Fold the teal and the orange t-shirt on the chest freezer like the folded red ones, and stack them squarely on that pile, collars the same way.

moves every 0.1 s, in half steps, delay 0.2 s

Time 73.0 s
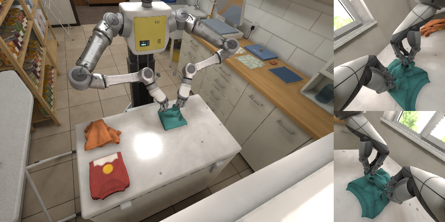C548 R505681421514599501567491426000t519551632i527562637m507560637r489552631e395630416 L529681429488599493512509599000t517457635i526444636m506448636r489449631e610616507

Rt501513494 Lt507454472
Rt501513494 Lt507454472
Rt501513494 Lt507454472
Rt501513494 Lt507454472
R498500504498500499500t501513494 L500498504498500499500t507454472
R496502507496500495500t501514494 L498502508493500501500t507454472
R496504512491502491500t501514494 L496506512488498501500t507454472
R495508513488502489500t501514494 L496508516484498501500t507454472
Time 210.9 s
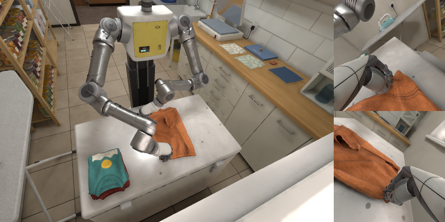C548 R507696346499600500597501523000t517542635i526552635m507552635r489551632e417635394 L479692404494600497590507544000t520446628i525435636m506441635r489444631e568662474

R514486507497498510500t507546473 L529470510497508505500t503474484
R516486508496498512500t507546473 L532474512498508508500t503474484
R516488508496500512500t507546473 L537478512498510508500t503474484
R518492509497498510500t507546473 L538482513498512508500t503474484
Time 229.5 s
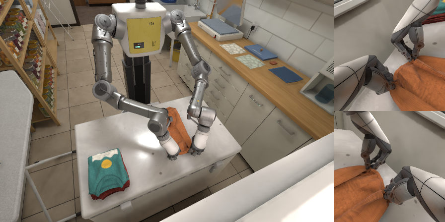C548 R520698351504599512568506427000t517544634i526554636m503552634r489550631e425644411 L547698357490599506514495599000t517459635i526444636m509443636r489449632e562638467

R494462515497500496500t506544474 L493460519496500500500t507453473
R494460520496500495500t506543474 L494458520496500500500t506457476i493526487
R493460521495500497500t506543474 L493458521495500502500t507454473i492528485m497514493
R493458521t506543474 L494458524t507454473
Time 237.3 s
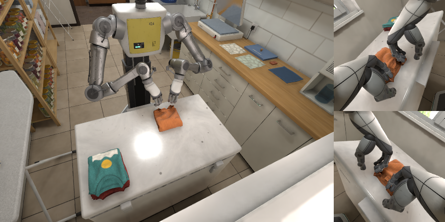C548 R493685440501599515568510427030t515528634i525573635m506574636r489574631e398673437 L518684448491599511514490598029t515472634i525426635m507427635r489426631e584665526

hold
L499498502
R500498500t500499500i500502500m500501500r500502500 Lt500502500i500498500m500498500r500498500
R502492488502502501500t500498500i500503500m500502500r500503500 L504492488502498501500m500497500r500497500
R506486471503506499500 L509486473503496504500
R510484458505508498500r500501500 L517482459504494506500
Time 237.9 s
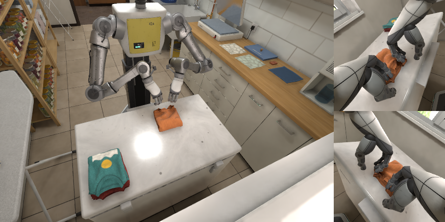C548 R493683440501599515568510427030t515527634i525574635m506574636r489574631e399672436 L518683448491599511514490598030t515473634i525426635m507426635r489426631e584664525

R512480450508508497500t500499500 L518480451504492506500
R514478442508510497500 L519480445506490505500
R515482436508512497500 L522482439507488508500
R516486430508512497500 L523486433507488508500
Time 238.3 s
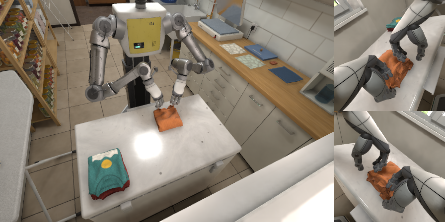C548 R496680432502598519564513424034t514526634i525576635m506576636r489577631e401670433 L521680440487598514511488599034t515474634i525424635m507424635r489423631e585661519

R518490426510512498500e512476472 L525490430508488506500
R521494425512514499500 L524494427511486505500
R522496423513514500500 L522496426511484505500
R522496426513514500500 L520498431511486505500
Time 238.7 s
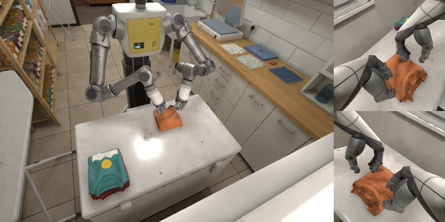C548 R500677417505596526557519420035t514525634i525576635m506576636r489577631e404666427 L526677425480596519503481598034t515474634i525424635m507424635r489423631e585657508

R520498431512514502500 L519498438511488505500
R517506441508508502500 L515504445509492505500
R515514449506502501500 L513514453506496501500
R512520459506502501500 L508520463504498500500
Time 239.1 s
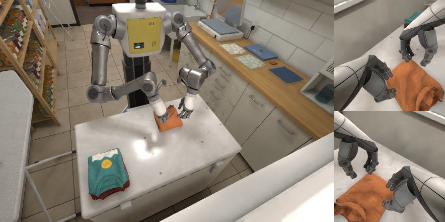C548 R505677400507593537548529417035t514525634i525576635m506576636r489577631e410661422 L531677409473593526494471596034t515474634i525424635m507424635r489423631e581652496

R509522469504502502500 L506522471504500502500
R506514485 L503514486
hold
hold
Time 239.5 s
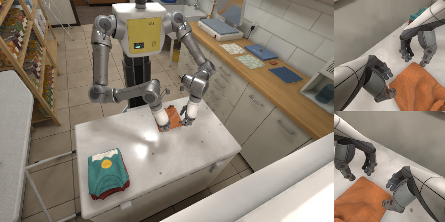C548 R508680391507591541547534418035t514525634i525576635m506576636r489577631e414658420 L533680401471591530493466594034t515474634i525424635m507424635r489423631e578650489

hold
R500498504498494499500 L499498502
R502498505497490501500
R501496507497488501500
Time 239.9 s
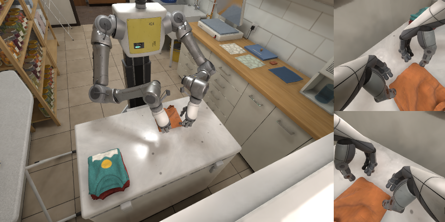C548 R508681390507591541547533418035t514525634i525576635m506576636r489577631e414658420 L533681400471591530493466594034t515474634i525424635m507424635r489423631e578650489

R501494512497486501500 L499498502
R502494514496486500500
R501496516496486500500
R502498519497484501500
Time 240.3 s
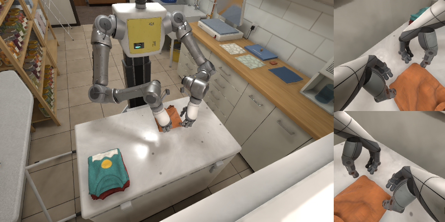C548 R508681391502592540554532422035t514525634i525576635m506576636r489577631e414657419 L533681400471591530493466594034t515474634i525424635m507424635r489423631e578650489

R501498521497484501500
R502498521496484500500
R503498524496484500500
R503500529496482500500
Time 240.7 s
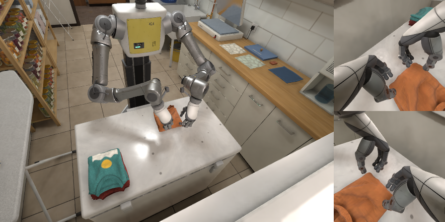C548 R509681395498593537562530428035t514525634i525576635m506576636r489577631e413657419 L533681400471591530493466594034t515474634i525424635m507424635r489423631e578650489

R504504531496482498500
R507514535496482495500
R507524539496482495500
R502524544497484496500
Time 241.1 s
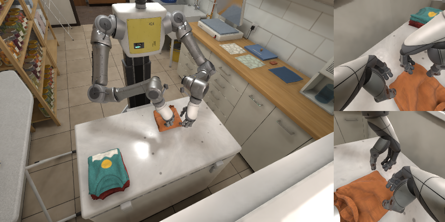C548 R510682400493594533572528436035t514525634i525576635m506576636r489577631e413657419 L533681400471591530493466594034t515474634i525424635m507424635r489423631e578650489

R497516550497488496500
R492510554
R488506559
R487502561
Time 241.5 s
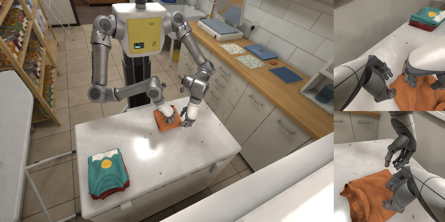C548 R510686409492595529579523444035t514525634i525576635m506576636r489577631e411661423 L533681400471591530493466594034t515474634i525424635m507424635r489423631e578650489

R487502561
R488504559
R485506560
R483506559
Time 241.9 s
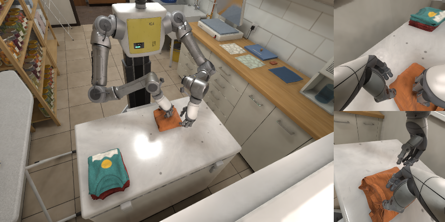C548 R508687422493596529580523444035t514525634i525576635m506576636r489577631e408666428 L533681400471591530493466594034t515474634i525424635m507424635r489423631e578650489

R479504559
R474488541502502501500
R472472519502504501500
R477460502500508500500
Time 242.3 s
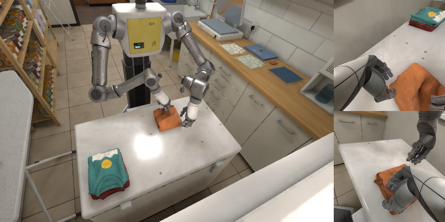C548 R504689435493595529580523444035t514525634i525576635m506576636r489577631e406671433 L533681400471591530493466594034t515474634i525424635m507424635r489423631e578650489

R482454491500510500500
R489462478503512499500
R497476467505516498500
R502486452505518498500e499486484
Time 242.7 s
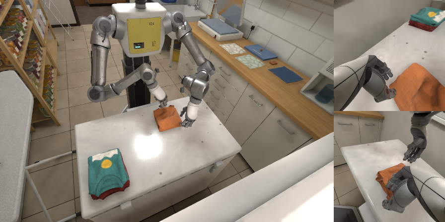C548 R499681436495595530576523440035t514525634i525576635m506576636r489577631e404670432 L533681400471591530493466594034t515474634i525424635m507424635r489423631e578650489

R505490442505518498500
R505490437504516497500
R506492436505516496500
R505494437505518496500
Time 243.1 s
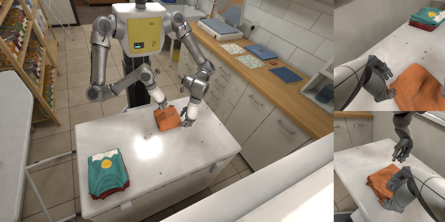C548 R499678428499594533570524432035t514525634i525576635m506576636r489577631e404667430 L533681400471591530493466594034t515474634i525424635m507424635r489423631e578650489

R507498443504516497500
R506500449502512501500
R508502454503510504500
R511504456503508504500
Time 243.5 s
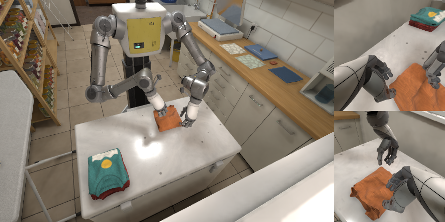C548 R501677412507593537560526425035t514525634i525576635m506576636r489577631e405665427 L533681400471591530493466594034t515474634i525424635m507424635r489423631e578650489

R512506459501508503500
R511506461501508503500
R512508463501508503500
R511510465501506503500
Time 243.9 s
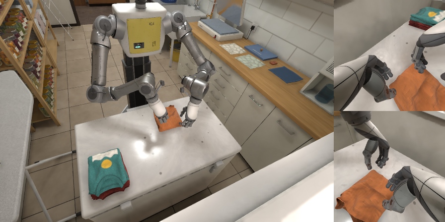C548 R503678403507592539555529422035t514525634i525576635m506576636r489577631e409662424 L533681400471591530493466594034t515474634i525424635m507424635r489423631e578650489

R512512468501506503500
R513512471501506503500
R511510474501506503500
R505504487
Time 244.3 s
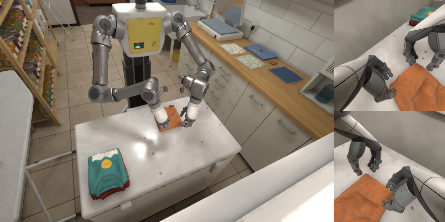C548 R507680394507591541550532420035t514525634i525576635m506576636r489577631e412660422 L533681400471591530493466594034t515474634i525424635m507424635r489423631e578650489

R499500497
hold
hold
R499506502 L499506502
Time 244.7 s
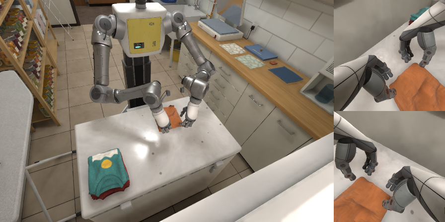C548 R508682390506591541547534419035t514525634i525576635m506576636r489577631e415659421 L533682400471591530493466594034t515474634i525424635m507424635r489423631e578650489

R498514499 L497514501
R497520501 L496522500
R497524501 L496526500499498497500
R496528500 L497530501
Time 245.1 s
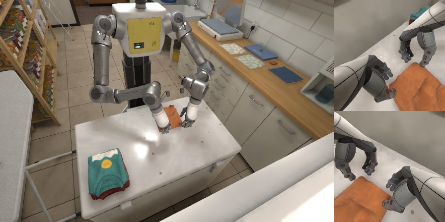C548 R508684390506591541547533418035t514525634i525576635m506576636r489577631e414660421 L533683400471591530493466594034t515474634i525424635m507424635r489423631e577651489

R496528503499500497500 L496530503
R498530504 L496530503
R498528504 L497528505500500500500
R497522505 L499522506
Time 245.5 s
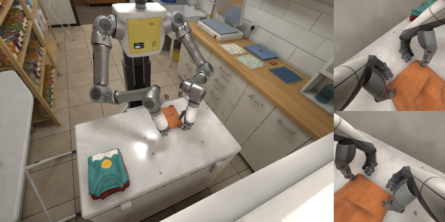C548 R507690390507591541547533418035t514525634i525576635m506576636r489577631e413662423 L533690399471591530492467594034t515474634i525424635m507424635r489423631e576653490

R499516506 L499516506
R500508504 L498508504
R498502504
hold
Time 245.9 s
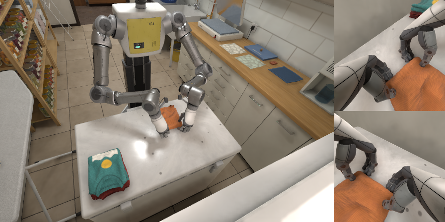C548 R507695390507591541548533418035t514525634i525576635m506576636r489577631e412664425 L532695400471591530492466594034t515474634i525424635m507424635r489423631e575656492

hold
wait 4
Rt501503500i500496500m500496500r500497500 L500500504t500498500i500503500m500503500r500503500
R497500505t501505500i500495500m500494500r500496500 L499500506t501496500i500504500m500505500r500505500
R496500507i500495500m500494500r500496500 L497500505i500504500
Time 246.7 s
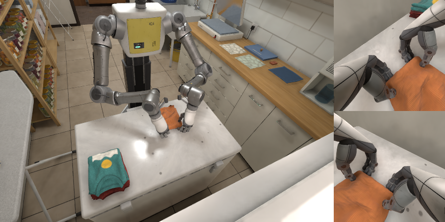C548 R507696390507591541548533418035t514525634i525576635m506576636r489576631e412664426 L532696400471591530492466594034t515474634i525424635m507424635r489423631e574656492

R498500508t501504500i500495500m500494499r500496500 L496500507t500497501i500504500m500505500r500504500
R499500506t501504500i500495500m500494499r500496500 L496500507t500498501i500504500m500505500r500504500
R499500506i500495500m500494500r500496500 L498500508t500497500i500504500m500505500r500504500
R498500508t501504500i500495500m500495500r500496500 L498500508t501495500i500505500m500505500r500504500
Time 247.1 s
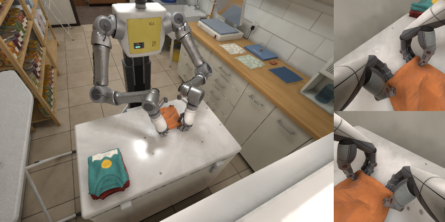C548 R507696391507591541548533418022t515531634i525570636m506568635r489571631e411665426 L532696401471591530492466594024t515470634i525429635m507430635r489429631e575656493

R498500508t501504500i500494500m500495500r500496500 L498500508t501495500i500505500m500505500r500504500
R496500507t501504500i500494500m500495500r500496500 L496500507i500505500m500505500r500504500
R496500507t501504500i500494500m500495500r500496500 L496502507t501495500i500505500m500506500r500504500
R496502507t501505500i500494500m500495500r500496500 L496502507t501494500i500506500m500506500r500505500
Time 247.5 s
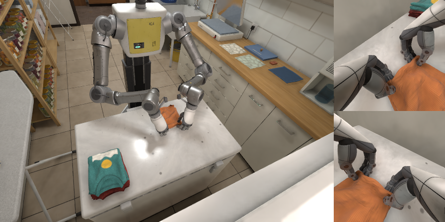C548 R507696393507591541548533418012t516535634i525564636m506562635r489566631e411665427 L532696403471591530492467594015t516466635i525435636m507435636r489434631e575657494

Rt501505500i500493500m500494500r500496500 L499500506t501494500i500506500m500506500r500505500
R498500504t501507500i500492499m500494499r500496500 Lt501493499i500506499m500507499r500505500
Rt501503499i500492498m500493499r500496500 Lt501492499i500507499m500507499r500505500
Rt502514496i498491497m500494497r500494500 Lt501492499i500507499m500508499r500505500
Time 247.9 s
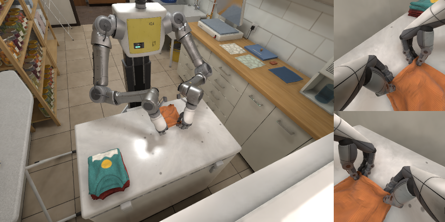C548 R506697393507591541548533418007t516535635i526558637m507558637r489561631e411666427 L532697403472591530492467594006t516463635i525440636m507440637r489440631e575657495

Rt504533487i495483492m499489494r500492500 Lt501497499r500505500
Rt507547476i493475487m498485491r500494500 Lt502488497i498506498m499506497r500505500
Rt507550473i493473486m498483491 Lt504469488i495516494m498511494
Rt507549473 Lt506454477i493523488m498515491
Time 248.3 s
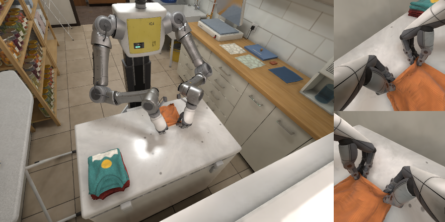C548 R506697394507591541547533418003t516536635i525554636m507557637r489554632e411666427 L532697403471591530492466594002t516463636i526445636m507444638r489446631e575657495

Rt507549473i493473485 Lt507452472i494527485m498517490
Rt507549473 Lt507452472i494527485m499518490
Rt507550473m497482490 Lt507454473i493527486
Rt507549473 Lt507454473
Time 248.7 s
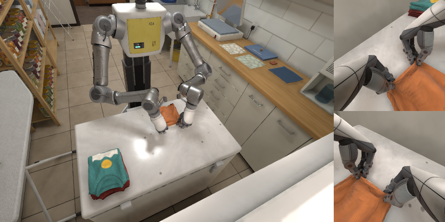C548 R506697394507591541547533418002t516537635i525554636m508557637r489553632e411666427 L531697403471591530492466594000t517458635i525445636m508444637r489449631e575657495

Rt507549473 Lt507454473
Rt507549473 Lt507454473
R498498504t507549473 L498498504t507454473
R497492505497500501500t507549473 L497492505496500498500t507454473
R499482506494500499500t507549473 L497484505492500498500t507454473
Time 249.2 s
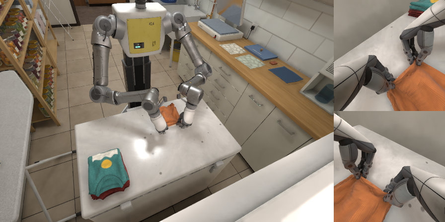C548 R506697394507591541548533418002t516537635i525555636m506557637r489553632e411666427 L531697403471591530492466594000t517458635i525444636m506445637r489449631e575657495

R498474508490500497500t507549473 L498478508490500497500t507454473
R497472510490500497500t507548473 L497474510490502497500t507454473
R496470512488500496500t507548473 L496472512488502496500t507454473
R496466512488500496500t507548473 L496470512487500495500t507454473
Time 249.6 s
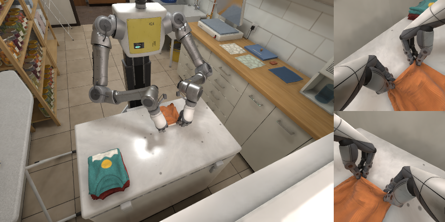C548 R506693395508593536548528417002t516538635i526555636m506558637r489553632e410666428 L531693404473593525492472596000t517458635i525444636m506445637r489449631e576658496

R495464513487500495500t507548473 L495468513486500497500t507454473
R494464515486500497500t507548473 L495466513486500497500t507454473
R495464518484500496500t507548473 L496464516485500494500t507454473
R494462520483500494500t507548473 L495462518483500494500t507454473
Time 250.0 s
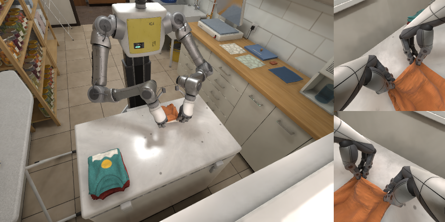C548 R505686397511596527548518414002t516538635i526555636m506558638r489553632e408666428 L531687406476596515491482598000t517457635i525444636m506445637r489449631e578659500

R492460520483500494500t507548473 L492462520482500495500t507454473
R493460521482500495500t507548473e491496495 L491460522482500495500t507454473
R493458523482500495500t507548473 L493458523482500495500t507455473e511500517
R493456523480498494500t507548473 L493458523481500493500t507455473
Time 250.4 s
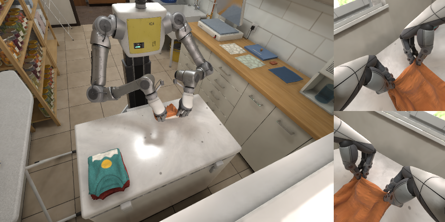C548 R504678400515598514549505413002t516538635i526555636m506558638r489553632e406667429 L529679409480598502491496599000t517457635i525444636m506445637r489449631e580660505

R493456528480498494500t507548473 L492458525481498493500t507455473
R492454529480498494500t507547473 L492456529480498494500t507455473
R492454529481496493500t507547474 L492454529479498493500t507455473
R491452527480496492500t507547474 L490454528479498493500t507455473
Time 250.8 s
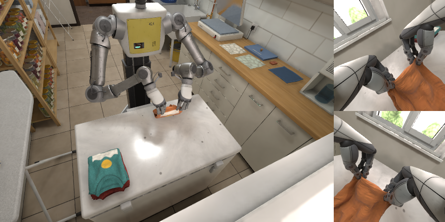C548 R503668405520598499549489414001t517539635i526556636m506558638r489552631e404667429 L528670414485598488490511599000t517457635i525444636m506445637r489449631e581661509

R491450522479496493500t507547474 L490452524479496493500t507455473
R494448517479496493500t507547473 L490450520480496492500t507455473
R494446512479496493500t507547473e499484484 L492446516480496492500t507455473
R495442511478496491500t507546473e497482480 L493442514480496492500t507455473
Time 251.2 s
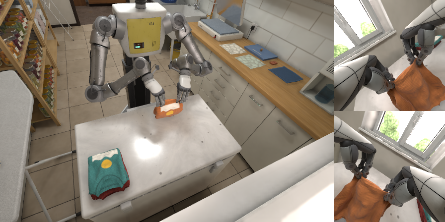C548 R501657409525595484551473418001t517540635i526556636m506558638r489552631e403667428 L527659419490595471488528595000t517457635i525444636m506445637r489449631e581663513

R495442509478494491500t507546473e498482483 L494442512480494492500t507455473
R495444506480494492500t507546473 L494444508478494491500t507455473
R498448495483496494500t507546474 L496448495481494493500t507455473
R501452480485498494500t507546474 L499452484485494494500t507455473
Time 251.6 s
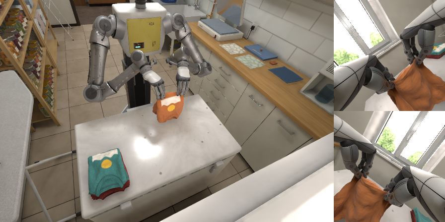C548 R501647410531590471551458425001t517540634i526557636m506558638r489552631e403663425 L526648421497591458487542590000t517457635i526444636m506445637r489449631e580663511

R505456464488500494500t507546474 L502456465488494496500t507455473e498480461
R507458452489500495500t507546474 L505458451489494495500t507455473e499476454
R507462443489498495500t507546474 L506462445489494495500t507455473e493480456
R506468440488498494500t507546474 L506468445487494495500t507455473e492484462
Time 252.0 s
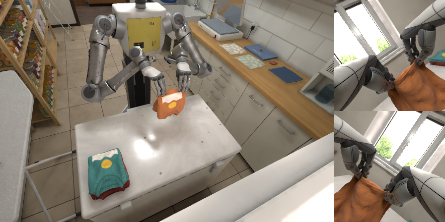C548 R501636406536585461550448431001t517540634i526557636m506558638r489552631e403659421 L526637416503585447485553584000t517457635i526444636m506445637r489449631e578661505

R507474443489500495500t507546474 L505474446488496496500t507455473e493484470
R507478447491502495500t507546474 L505478451491498495500t507455473e495484475
R510482451493500496500t507546474 L509482453493498496500t507455473e498484479
R511484452495500497500t507546474 L510484454494498499500t507455473e499486479
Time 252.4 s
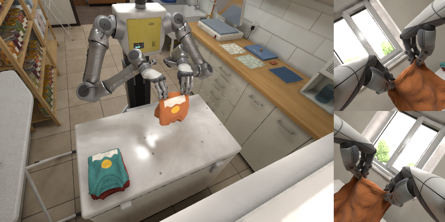C548 R504628390539580455549440436001t517540634i526557636m506558638r489552631e400653417 L528630402509580440484560578000t517457635i526444636m506445637r489449631e577657496

R510486454495500497500t507546474 L512486455494500499500t507455473
R510486454495500497500t507546474 L512486455t507455473
R512488455495500497500t507545474 L512488455495500497500t507455473
R513490457495500497500t507545474e503486490 L513490457t507455473
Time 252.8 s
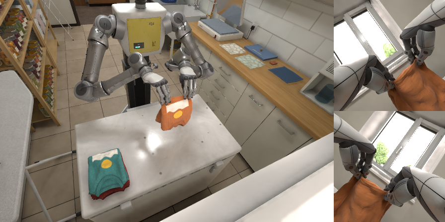C548 R506625381540578452548437438001t517540634i526557636m506558638r489552631e399650414 L530627392510578438484563576000t517457635i526444636m506445637r489449631e576653491

R514490460t507545474 L514492460496500500500t507455473
R513490462497500496500t507545474 L513492462496500500500t507455473
R512492463495500497500t507545474 L512492463495500497500t507455473
R511494465t507545474 L511494465t507455473e502486488
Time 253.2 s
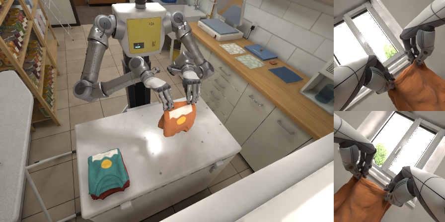C548 R509623369541576450547435440001t517540634i526557636m506558638r489552631e400647412 L534625380511576436485565574000t517457635i526444636m506445637r489449631e575651487

R509496469496500498500t507545474 L512496468496500498500t507455473
R510496472t507545474 L513496471t507455473
R508496475496500498500t507545474 L511496474496500500500t507455473
R507496479t507545474 L508496480t507455473
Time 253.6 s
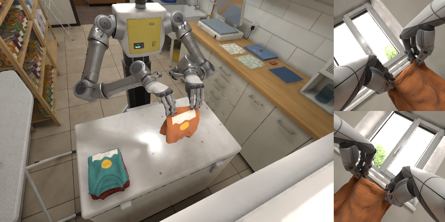C548 R512622362542575448546433441001t517540634i526557636m506558638r489552631e402645411 L536624373512574434486567573000t517457634i526444636m506445637r489449631e575648484

R504498488t507545474 L504498488t507455473
Rt507545474 Lt507455473
Rt507545474 Lt507455473
Rt507545474 Lt507455473
